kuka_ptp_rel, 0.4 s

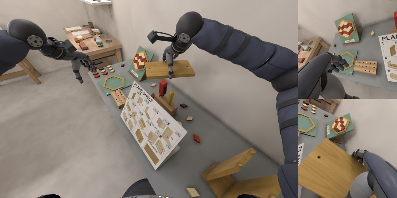R joints 99 33 -79 100 67 -87 61, 584 -89 394, 0 0 -100, 100 8 0, 96, tips 15 -12 121, 21 118 115, 4 118 117, -12 119 114, -28 112 97. L joints 95 65 -75 106 81 -75 26, 556 290 382, 0 0 -100, -96 27 0, 76, tips 15 -1 124, 21 -92 125, 4 -92 125, -13 -93 122, -28 -94 107. Torso joints 780. Base. Head 0 47. Camera 130 2 671, 68 0 -73, 0 -100 0

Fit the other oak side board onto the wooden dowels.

R: PTP_REL {A1 0.07, A2 0.00, A3 0.03, A4 0.23, A5 0.01, A6 -0.18, A7 0.16}
L: PTP_REL {A1 -0.01, A2 -0.01, A3 0.05, A4 -0.03, A5 0.04, A6 0.02, A7 0.00}
L: GRIP(75.4)
SET_base({forward 0.0, left 0.0, turn_left -7.73})
